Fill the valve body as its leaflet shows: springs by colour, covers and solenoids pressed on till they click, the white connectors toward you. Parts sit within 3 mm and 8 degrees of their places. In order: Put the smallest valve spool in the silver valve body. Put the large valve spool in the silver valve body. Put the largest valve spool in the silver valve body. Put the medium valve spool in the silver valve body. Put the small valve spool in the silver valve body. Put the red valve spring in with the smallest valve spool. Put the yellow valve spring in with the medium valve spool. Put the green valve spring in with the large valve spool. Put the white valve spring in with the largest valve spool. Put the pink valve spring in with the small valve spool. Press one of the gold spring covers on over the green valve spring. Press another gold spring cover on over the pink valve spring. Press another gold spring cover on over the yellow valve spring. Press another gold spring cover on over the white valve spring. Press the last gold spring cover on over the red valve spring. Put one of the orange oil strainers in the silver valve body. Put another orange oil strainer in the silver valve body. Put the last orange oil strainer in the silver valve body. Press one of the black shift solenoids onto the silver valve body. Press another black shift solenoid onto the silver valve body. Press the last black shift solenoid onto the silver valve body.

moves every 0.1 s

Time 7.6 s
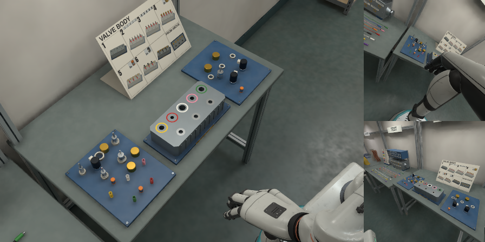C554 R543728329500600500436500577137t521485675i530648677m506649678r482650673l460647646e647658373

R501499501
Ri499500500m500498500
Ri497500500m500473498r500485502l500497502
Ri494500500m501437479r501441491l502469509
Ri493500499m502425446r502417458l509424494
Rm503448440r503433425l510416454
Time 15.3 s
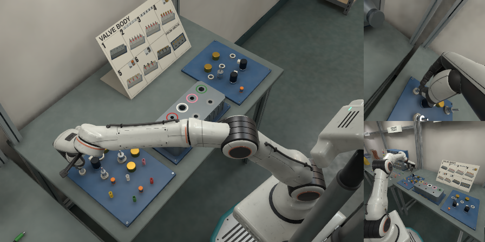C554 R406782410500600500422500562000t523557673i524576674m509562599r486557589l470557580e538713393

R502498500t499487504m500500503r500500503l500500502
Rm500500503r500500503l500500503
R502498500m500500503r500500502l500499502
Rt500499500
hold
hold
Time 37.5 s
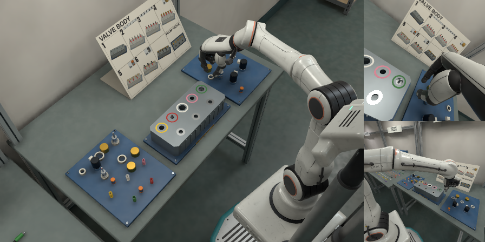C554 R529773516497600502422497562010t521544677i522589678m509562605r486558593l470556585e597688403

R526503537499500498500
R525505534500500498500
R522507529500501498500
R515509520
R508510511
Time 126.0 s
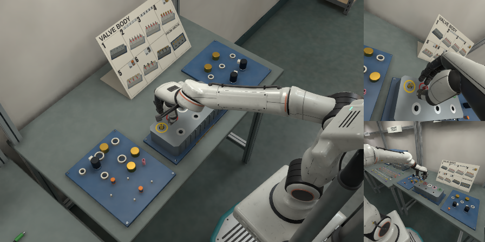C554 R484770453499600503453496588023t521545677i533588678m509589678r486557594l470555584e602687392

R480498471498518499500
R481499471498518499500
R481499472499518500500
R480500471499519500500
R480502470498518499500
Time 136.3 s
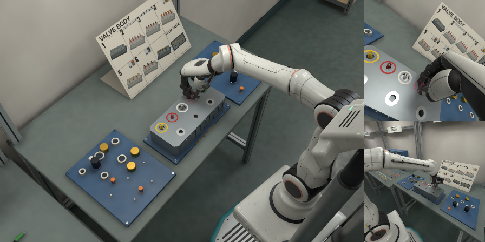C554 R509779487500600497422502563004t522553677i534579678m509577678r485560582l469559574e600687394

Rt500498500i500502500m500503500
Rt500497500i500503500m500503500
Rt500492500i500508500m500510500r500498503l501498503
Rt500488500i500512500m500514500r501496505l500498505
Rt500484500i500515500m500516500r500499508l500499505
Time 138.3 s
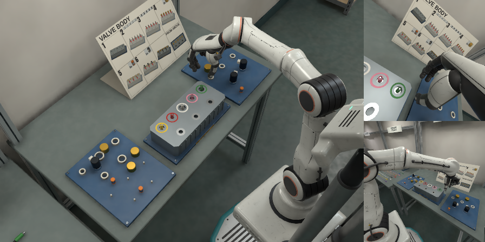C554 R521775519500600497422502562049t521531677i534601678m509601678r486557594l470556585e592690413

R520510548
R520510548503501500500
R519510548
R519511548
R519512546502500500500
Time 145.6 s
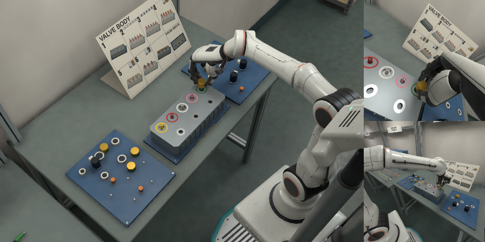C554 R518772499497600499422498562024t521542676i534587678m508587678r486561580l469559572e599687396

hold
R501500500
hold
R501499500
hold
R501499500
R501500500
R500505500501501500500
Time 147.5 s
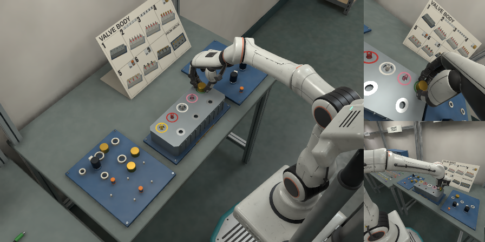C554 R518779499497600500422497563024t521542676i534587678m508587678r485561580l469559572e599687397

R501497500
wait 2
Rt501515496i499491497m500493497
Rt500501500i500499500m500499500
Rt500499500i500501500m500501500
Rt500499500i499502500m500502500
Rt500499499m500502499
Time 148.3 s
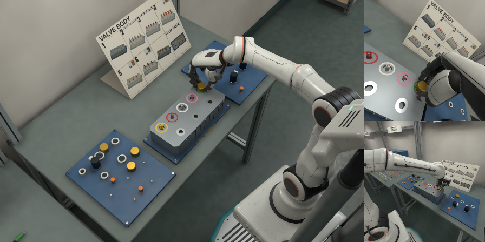C554 R518778500497600500422497563029t521540677i534590679m508590678r485561580l469559572e599687397

Rt500498500i500502500m500502500
Rt500492500i500510499m500509500r500499502l501498504
Rt500490500i500513499m500511500r500497509l500498504
Rt500494500i500509500r500499507l501498508
Ri500503500m501504500r500499503l501498506
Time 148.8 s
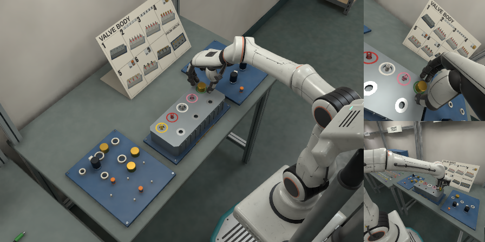C554 R518778500497600500422497563050t521530676i534603678m508601678r486559587l469556579e599687396

Rr500500503l500500504
Ri500499500l500500502
R501494501r500500503l501500503
R501485504r500500503l501500502
R504484515500498500500l501500502
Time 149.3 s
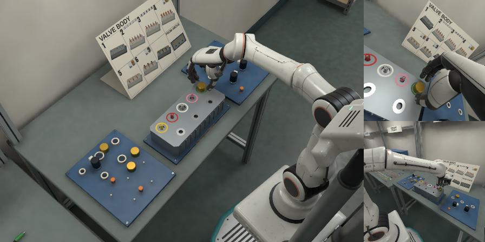C554 R519774501497600500422497562050t521531676i534602678m509602678r486558592l469556584e599687396

R508493531500496499500r500499502
R511503544500493499500
R512508550500491500500r500499501
R512511551500491499500
R512514550501491499500r500500501
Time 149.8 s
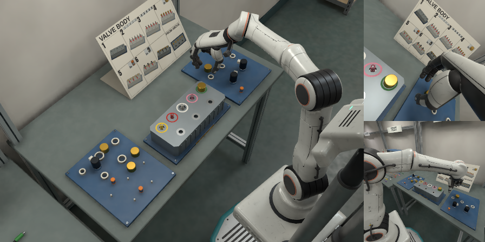C554 R524776523499600499414499551050t521531676i534602678m509602678r486557593l470556585e592691417

R511517547501491500500
R510520541501493500500
R508521531501495500500
R505521518
R503516507502499500500
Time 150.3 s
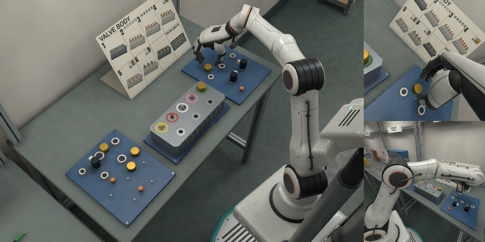C554 R528789544500600499408500540050t521531676i534602678m509602678r486557594l470556585e588701438

hold
R500500499
hold
hold
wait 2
R500498498
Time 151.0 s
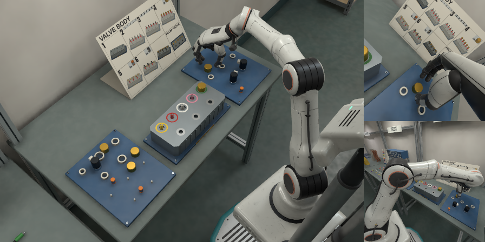C554 R528790544500600501408499540050t521531676i534602678m509602678r486557594l470556585e588701438

hold
hold
hold
R500505499
R500510499
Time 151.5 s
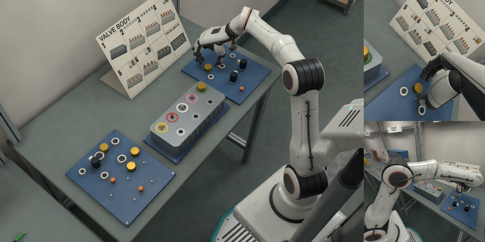C554 R528790544500600501408499540050t521531676i534602678m509602678r486557594l470556585e588701438

R500513498
R500513499
R501510499500500500500
R501507499
hold
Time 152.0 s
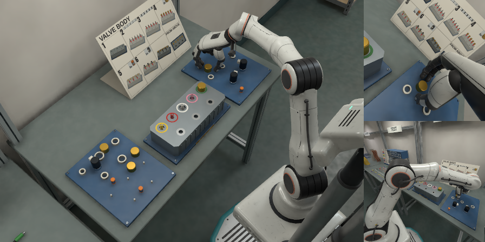C554 R528796543500600500408500540050t521531676i534602678m509602678r486557594l470556585e588702440

hold
hold
Rt500505500i500495500m500495500
hold
Rt500505500i500494500m500495500
Rt500504500i500494500m500495500
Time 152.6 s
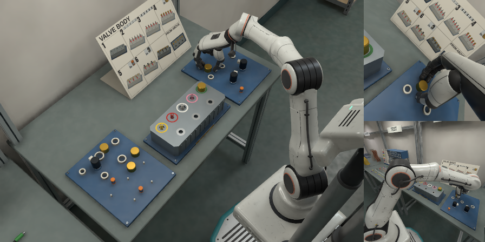C554 R528797543500600500408500540040t521536676i534596678m509597678r486557594l470556585e588702440

Rt500504500i500494500m500495500
Rt500504500i500494500m500495500
Rt500504500i500494500m500495500
Rt500504500i500494500m500495500
Rt500501500i500498500m500499500
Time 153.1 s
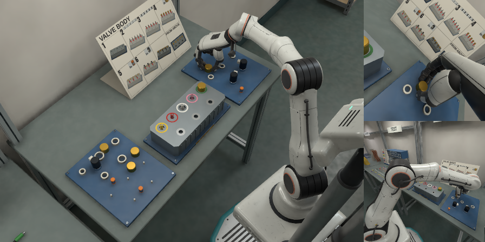C554 R528797543500600500408500540028t521540677i534588679m509590678r486557594l470556585e588702440

Rt501512497i499494498m499495498r500500498l500500498
Rt502524493i498489496m499490495r500500496l500500496
Rt503532489i497485494m499486493r500500496l501501496
Rt503530490m500487494r500500496l501501496
Rt503530490i497484495m500486495r500500496l501501497
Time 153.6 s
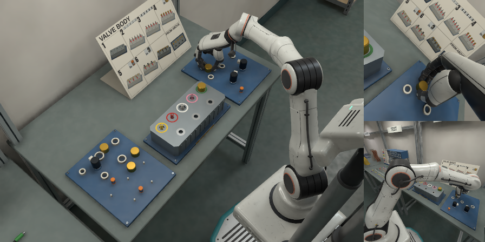C554 R528797543500600500408500540024t521542676i533587678m509588677r486557589l470557580e588702440

R500495499i498483495r500501496l501501497
R500488499r500501496l500501497
R500482499
R501478499r500501496l500501497
R501482499
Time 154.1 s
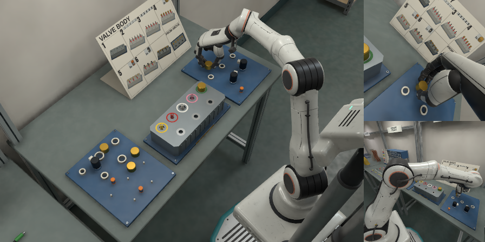C554 R528792543500600500408500540024t521542676i535587678m509588678r486558584l469558576e588701438

Rr500501497l500501497
R500499499r499502498
hold
hold
R499486495500501500500
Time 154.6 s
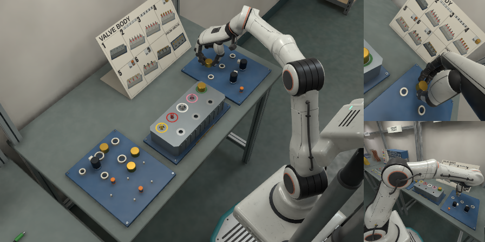C554 R528788543500600500408500540024t521542676i535587678m509588678r486560580l469559572e588701438

R497473489500502500500
R492466476500504500500
R488470463500505500500
R485475455500506501500
R483481451500507500500
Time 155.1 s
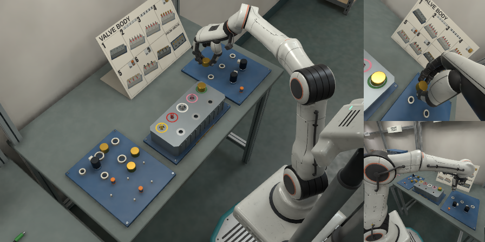C554 R523774529499600501412499547024t521542676i535587678m509588678r486560580l469559572e590693422

R482485449500507500500
R482486449499507500500
R483487449499507500500
R483489449500506500500
R483495451500505501500
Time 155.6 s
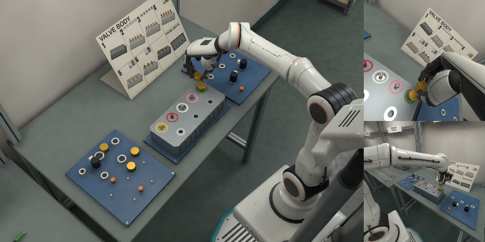C554 R513767501499600502419498559024t521542676i535587678m509588678r486560580l469559572e598687398

R485501457499504501500
R490510470
R495515485499501500500
R498512494
hold
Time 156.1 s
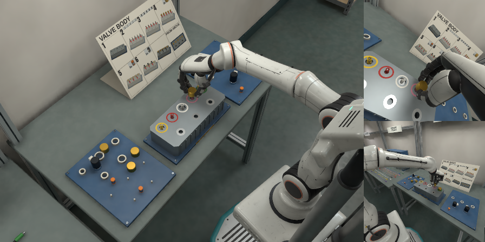C554 R508772487498600501422498563024t521542676i535587678m509588678r486560580l469559572e602687391

hold
hold
hold
hold
R501499501
R502500501
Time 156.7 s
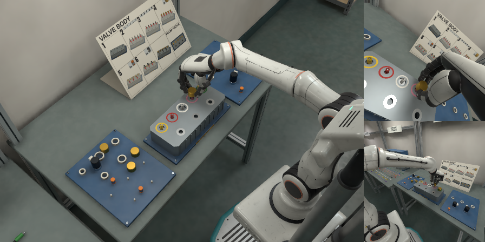C554 R508772487498600501422498563024t521542676i535587678m509588678r486560580l469559572e602687391

hold
R501499500
hold
hold
R501504500
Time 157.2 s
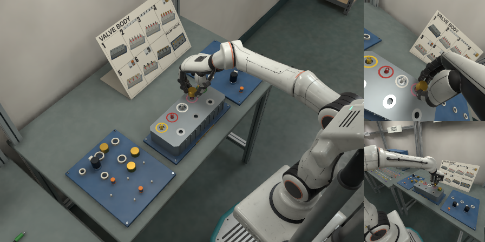C554 R508772487498600501422498563024t521542676i535587678m509588678r486560580l469559572e602687391

R501509499
R501512499
R500511500t504530490i496483494m499486494r500501499
R500509500
R501506500501500501500
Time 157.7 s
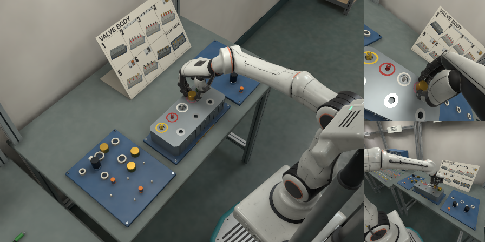C554 R508778487498600501422498563024t522542676i534587678m509588678r486561580l469559572e601687393

R501505499
R501504500
hold
hold
R500499500
R500496500
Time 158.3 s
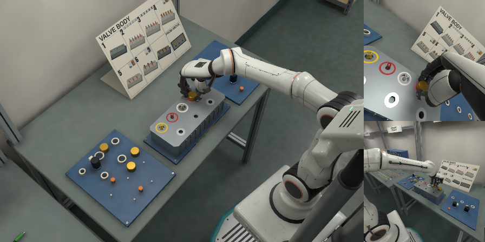C554 R508779487497600502422497563024t522542676i534587678m509588678r486561580l469559572e601687392

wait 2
Rt503523493i498487496m500490496
Rt501508498i499496499m500496499
Rt500499500i500501500m500501500
Rt500499500i500501500
R501497499t500499500i500502500m500502500
Rt500499500i500502500m500502500
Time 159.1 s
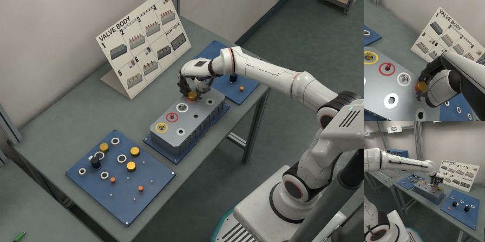C554 R508778487497600502422497563029t521539677i534588679m509590678r486561580l469559572e601687392

Rt500496500i500507500m500506500r500499502l500499502
Rt500490500i500512500m500511500r500498506
Rt500492500r500498505l501497507
Rt500497500r500498509l501499504
Rl501498507
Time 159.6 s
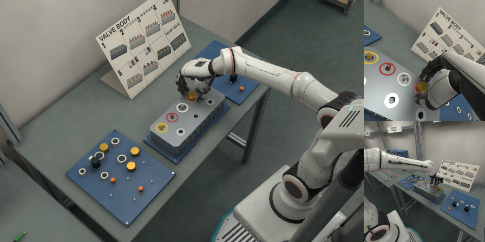C554 R508778487497600502422497563050t521530677i534601679m509602678r486558587l469557578e601687392

Ri500500499r500499506l501499506
R501498500l501498504
R500489500r500500502l501500502
R497480498l500500501
R484478490
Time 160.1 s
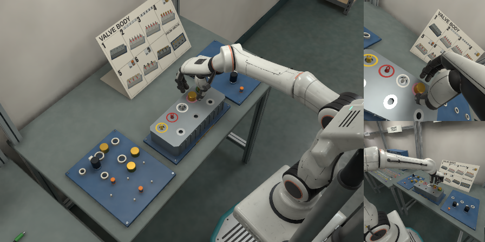C554 R508774487497600502422497563049t521531677i534601678m509602678r486557593l470555584e602687391

R470482482
R460491476500499499500
R456498474
R455503474499500500500
R455504473
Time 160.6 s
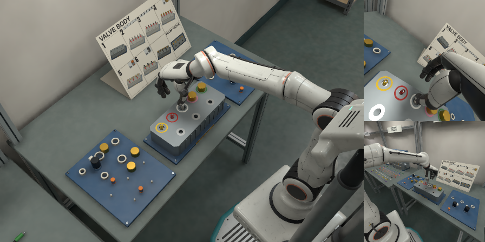C554 R487770475499600501422498563049t521531677i534601678m509602678r486557594l469555584e597687395

R455505473
R456505473
R456505474500500500500
R456505473
R456505474
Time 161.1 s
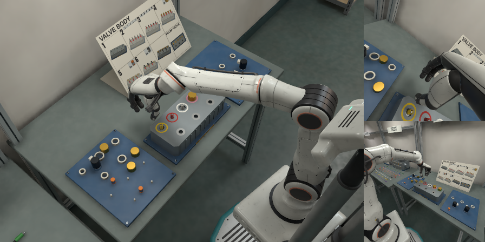C554 R462773460500600501422499563049t521531677i534601678m509602678r486557594l469555584e584689400

R456504474
R457504474
R456505474
R456508474
R458512475499500501500
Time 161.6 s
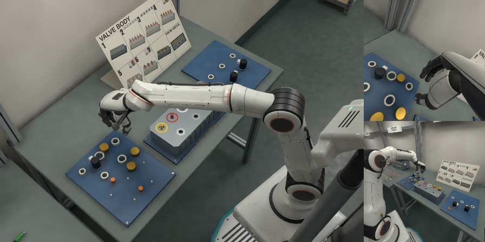C554 R437776445500600501422499563049t521531677i534601678m509602678r486557594l469555584e565695402

R465519479
R472524483
R484524490500499501500
R494521496
R500511499
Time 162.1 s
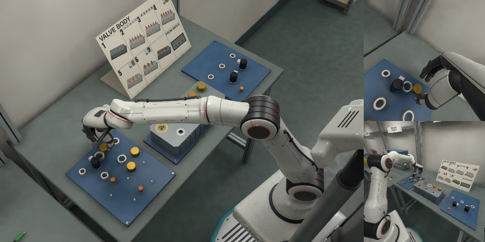C554 R424788437501600500422500563049t521531677i534601678m509602678r486557594l469555584e552702401

hold
hold
hold
hold
hold
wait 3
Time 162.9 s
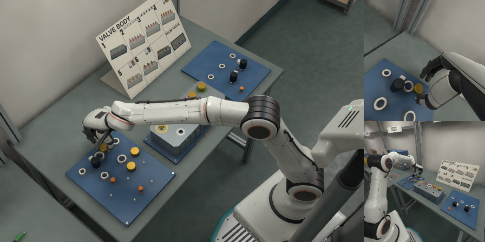C554 R424789437500600500422500563049t521531677i534601678m509602678r486557594l469555584e553702401

R502504500
R503510500
R503513500
R502512500
R501509500
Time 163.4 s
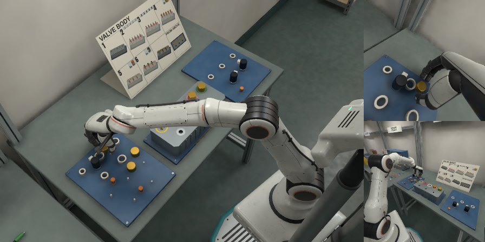C554 R425795437500600500422500563049t521531677i534601678m509602678r486557594l469555584e552703402

R501506500
R501502500
hold
hold
Rt500503500i500498501m500496500
Rt500505500i500496500m500494499
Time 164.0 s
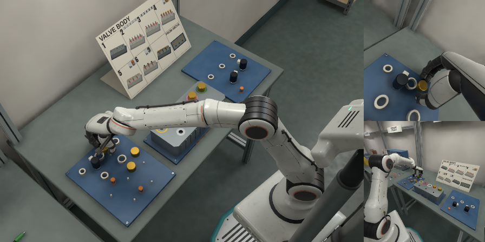C554 R424797437500600500422500563046t521533677i534600678m509599678r486557594l469555584e551703402

Rt500505500i500495500m500494500
Rt500505500i500494500m500495500
Rt500504500i500495500m500495500
Rt500504500i500495500m500494500
Rt500504500i500494500m500495500
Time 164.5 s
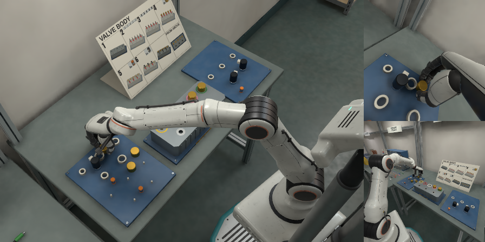C554 R424796437500600500422500563030t522540677i534592678m509590678r486557594l469555584e551703402

Rt500505500i500495500m500495500
Rt499500500i500498500m500499500
Rt501511497i499495498m500495497r500500499l501500499
R502498500t502523493i498490496m499489495r500500496l501501496
R502492500t503532489i497486495m499485494
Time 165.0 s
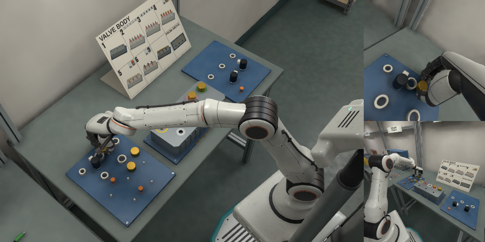C554 R425796437500600500422500563025t522543676i534589678m509588678r486557591l470556582e551703402

R501484500t503530490r500500496l501501496
R501479500i498485495r500500496l501501497
R501479500r500500496l501501497
R501486500r500501496l500501497
Rr500501496l500501497
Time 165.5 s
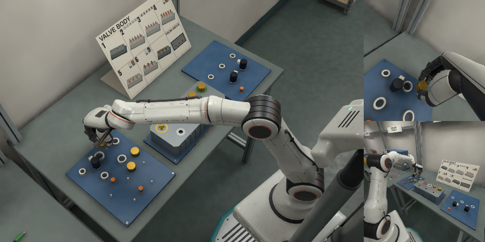C554 R425788437500600500422500563024t522543676i534588678m509588678r486558585l470558576e553702401

hold
Rr499501496l500501497
R503497500
R510491501
R519484504t502529490r500502499l500501499
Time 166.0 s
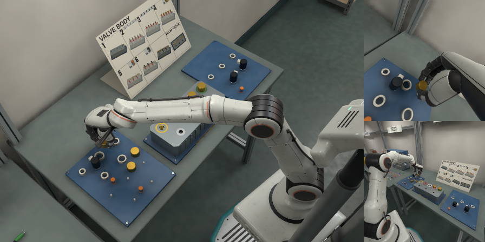C554 R427786438500600500422500563024t522543676i534588678m509588678r486559580l469559573e555701401

R530480507
R540480509
R544482510m500485494r499502499
R546484511
R547485511501500499500
